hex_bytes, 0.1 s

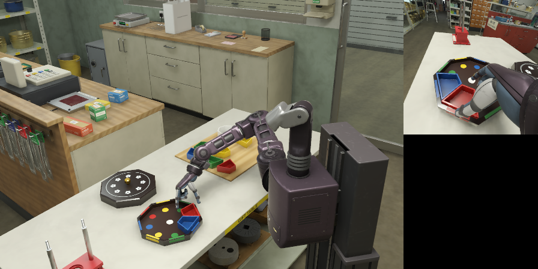R -103 942 1261, 16 87 -47, -96 3 -27, 49, tips 12 -3 105, 12 82 106, 5 36 62, -9 34 55, -18 33 50. Base. Camera 1013, -2 46 89, 100 5 0

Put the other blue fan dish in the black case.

7E67DE78A7E77E587F633800800800800800800800800800800800800800800800800800800
